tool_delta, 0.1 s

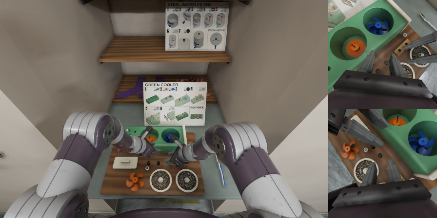R 27 706 374, -51 81 28, 49 0 87, 34. L -47 694 423, 48 79 38, 62 1 -79, 42. Base. Camera 816, 0 69 72, 100 0 0

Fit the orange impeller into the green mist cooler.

R500500500500500500500 L453512481500499500500 B500500500
